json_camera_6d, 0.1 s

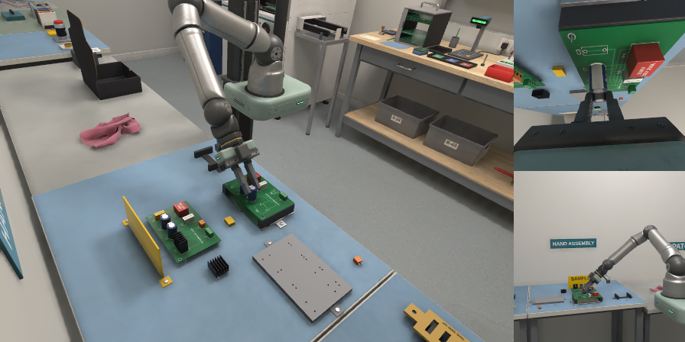R -15 44 880, 41 91 -1, 77 -34 55, 23. Base. Camera 1485, 7 -80 -59
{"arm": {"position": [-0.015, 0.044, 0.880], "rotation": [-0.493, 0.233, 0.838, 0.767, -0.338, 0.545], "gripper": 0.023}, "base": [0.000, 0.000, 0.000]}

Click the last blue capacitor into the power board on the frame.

{"arm": {"position": [-0.014, 0.055, 0.885], "rotation": [-0.495, 0.221, 0.840, 0.770, -0.337, 0.542], "gripper": 0.000}, "base": [0.000, 0.000, 0.000]}
